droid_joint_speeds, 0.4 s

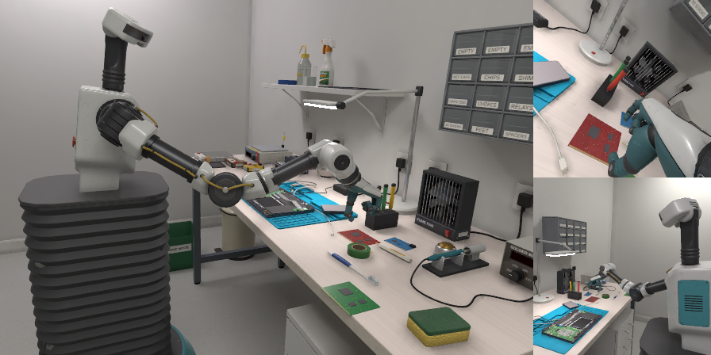R joints 59 25 63 24 -75 -9, 685 -444 73, 8 1 -100, 100 -5 7, 41, tips 15 8 118, 15 84 117, 6 44 74, -10 40 66, -21 39 60. Torso joints 240. Camera -15 -1268 460, 41 88 -26, 91 -41 4

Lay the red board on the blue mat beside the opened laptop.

[0.24, -0.10, -0.53, -0.07, 0.11, -0.21, 0.59, 0.000, 0.002, -0.003, -0.002, -0.001, -0.002, 0.000, 0.000, 0.000, 0.000, 0.000, 0.000, 0.000, 0.000, 0.000, 0.000]
